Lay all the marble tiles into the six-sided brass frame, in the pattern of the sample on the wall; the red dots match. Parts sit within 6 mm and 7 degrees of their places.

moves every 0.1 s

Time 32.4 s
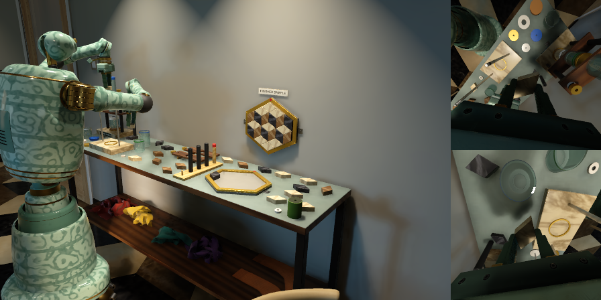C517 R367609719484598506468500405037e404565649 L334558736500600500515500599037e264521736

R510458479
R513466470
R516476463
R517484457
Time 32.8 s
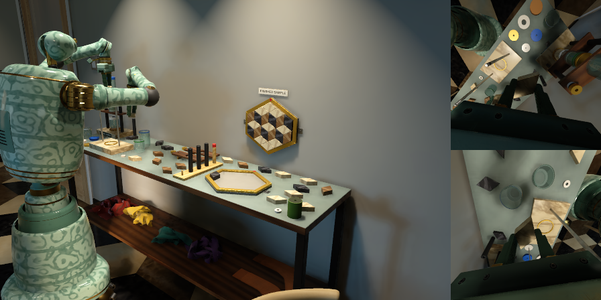C517 R373591706484598506468501405037e415557641 L334558736500600500515500599037e264521736

R516490454e527504467
R515494452
R514497452
R512498451
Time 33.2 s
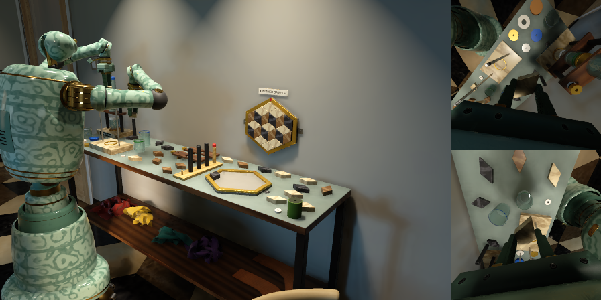C517 R379588688484598507468501405037e426559625 L334558736500600500515500599037e264521736

R510499451
R508500451
R505501453
R501502459
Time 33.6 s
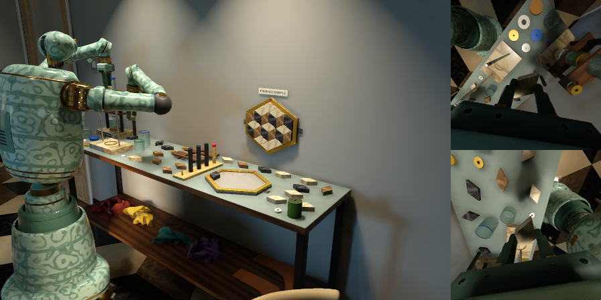C517 R383588667483598506468501405037e433561608 L334558736500600500515500599037e264521736

R498504469
R496506480
R497505490
hold
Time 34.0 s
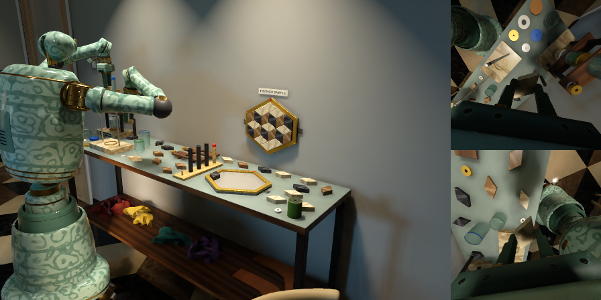C517 R383590656483598506468500405037e435563600 L334558736500600500515500599037e264521736

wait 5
R500500499
hold
hold
hold
B500499500
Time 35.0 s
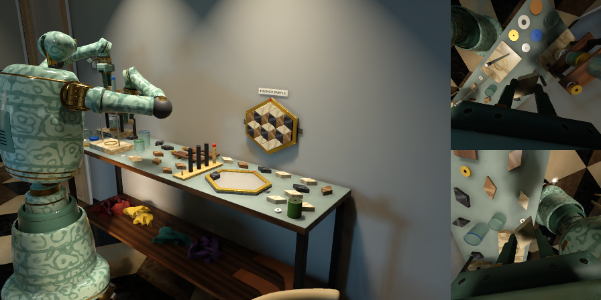C517 R383590655483598506468500405037e435563600 L334558736500600500515500599037e264521736

B500495500
B500490500
B500484500
B500478500
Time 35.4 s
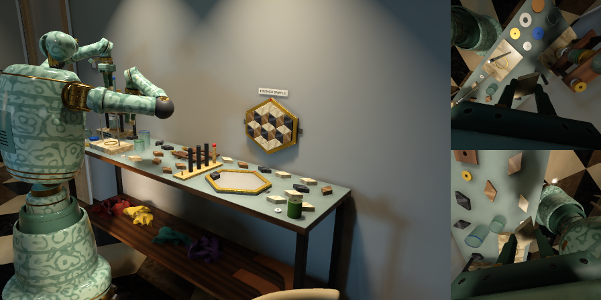C517 R386590653483598505468500405037e438563597 L337558733500600500515500599037e267521733

B500473500
B500469499
B500464499
B500460500
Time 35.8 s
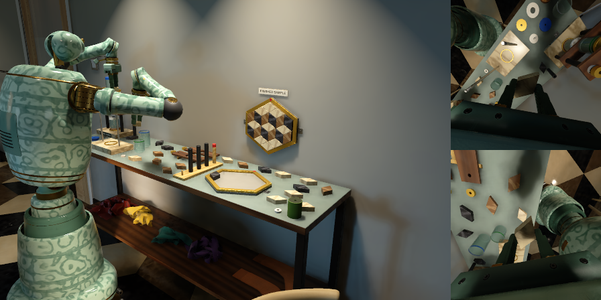C517 R397590644483598505468500405037e449563589 L348558724500600500515500599037e278521725

B500456500
B500452499
B500447499
B500445499
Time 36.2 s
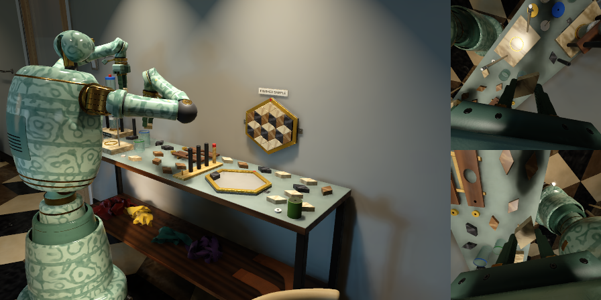C517 R414590630483598506468500405037e465563575 L365558711500600500515500599037e295521711

B500442499
R499499499 B500440499
B500438499
B500436499
